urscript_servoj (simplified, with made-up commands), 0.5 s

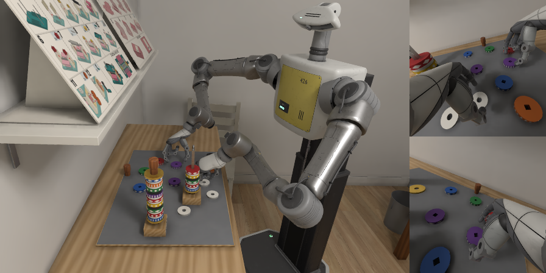R joints 49 72 -94 127 5 -54 129, 531 -245 903, 7 33 -94, 95 -31 -4, 40, tips 13 12 129, 16 90 131, 7 47 80, -11 44 71. L joints 44 27 -82 122 9 -79 102, 463 -81 903, -8 -33 -94, -99 13 4, 39, tips 13 -13 128, 16 -88 130, 7 -47 80, -11 -43 71. Torso joints 811. Base. Camera 882 816 1569, -38 -82 -44, -92 40 5
right: servoj([0.8623, 1.2628, -1.6412, 2.2225, 0.0833, -0.9459, 2.2450])
right: rq_move(156)
right: set_thumb([0.013, 0.012, 0.129])
right: set_index([0.016, 0.090, 0.131])
right: set_middle([0.007, 0.047, 0.080])
right: set_ring([-0.011, 0.044, 0.071])
left: servoj([0.7684, 0.4797, -1.4308, 2.1318, 0.1555, -1.3742, 1.7845])
left: rq_move(160)
left: set_thumb([0.013, -0.013, 0.128])
left: set_index([0.016, -0.088, 0.130])
left: set_middle([0.007, -0.047, 0.080])
left: set_ring([-0.011, -0.043, 0.071])
set_torso([0.811])
set_base([0.000, 0.000, 0.0000])

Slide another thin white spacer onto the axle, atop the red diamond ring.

right: set_thumb([0.012, 0.012, 0.129])
right: set_ring([-0.011, 0.044, 0.070])
left: servoj([0.7293, 0.4731, -1.4487, 2.0726, 0.1145, -1.3197, 1.7771])
left: rq_move(185)
left: set_thumb([0.014, -0.018, 0.123])
left: set_index([0.017, -0.079, 0.123])
left: set_middle([0.007, -0.047, 0.079])
left: set_ring([-0.011, -0.044, 0.071])
